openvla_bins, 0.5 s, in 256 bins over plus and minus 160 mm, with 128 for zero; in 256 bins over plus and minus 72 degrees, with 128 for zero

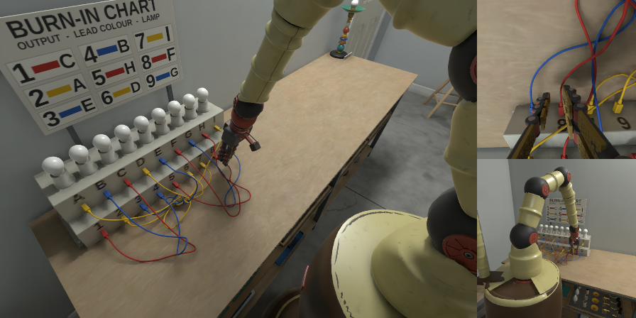R -43 -8 902, -26 53 81, -67 51 -54, 24. Base. Camera 688, 2 -71 -70

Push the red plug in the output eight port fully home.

165 106 100 125 130 125 46 128 128 128
